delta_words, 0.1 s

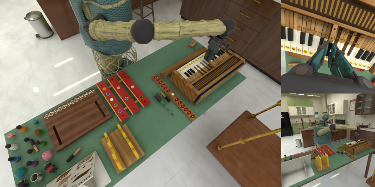R 473 717 696, 0 100 0, -81 0 -58, 12. Base. Camera 890, -1 87 49, 100 1 0

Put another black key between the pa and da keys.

R down 2 away 1 close 5 B500500500
